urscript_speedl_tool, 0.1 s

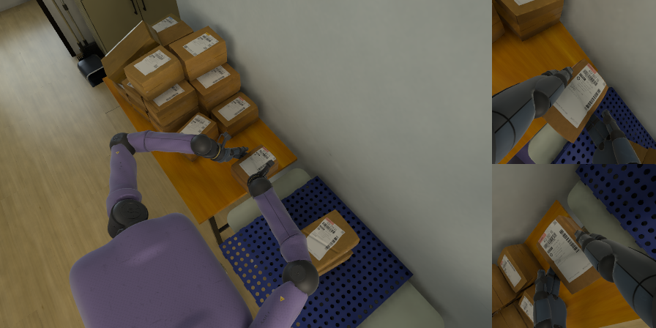R -28 1019 590, -54 23 81, 43 90 3, 28, tips 51 88 63, 26 132 82, 7 132 82. L -35 1030 602, 77 43 -47, -5 -70 -71, 27, tips 51 -88 63, 26 -130 84, 7 -130 84. Camera 1198, -3 86 51, 100 4 0

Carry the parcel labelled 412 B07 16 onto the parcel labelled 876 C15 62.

speedl(in_tool([0.050, -0.097, -0.170, 0.13, 0.00, 0.01]), a=5) # right
rq_move(217) # right
set_thumb([0.000, 0.000, 0.000]) # right
set_index([0.000, 0.000, 0.000]) # right
set_middle([0.000, 0.000, 0.000]) # right
speedl(in_tool([0.073, 0.151, 0.067, 0.00, 0.00, 0.00]), a=5) # left
rq_move(219) # left
set_thumb([0.000, 0.000, 0.000]) # left
set_index([0.000, 0.000, 0.000]) # left
set_middle([0.000, 0.000, 0.000]) # left
